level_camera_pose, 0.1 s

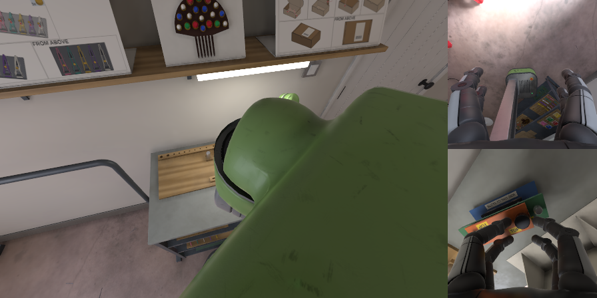R 294 707 634, 0 100 0, 88 0 -47, 34, tips 18 -25 146, 18 25 147, -18 24 146, -18 -25 146. L -299 603 -562, 0 100 0, -82 0 58, 126, tips 18 74 147, 18 -74 147, -18 -74 147, -18 74 147. Base. Head -60 52. Camera 1662, 0 78 62, 100 0 0
R574677408500600500588500453034t500500500i500500500m500500500r500500500 L425651109500600500418500558126t500500500i500500500m500500500r500500500 B500500500 E500500

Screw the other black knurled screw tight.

R576677408500600500600500503034t500499500m500499500 L425651109501600500418500558126 E499500
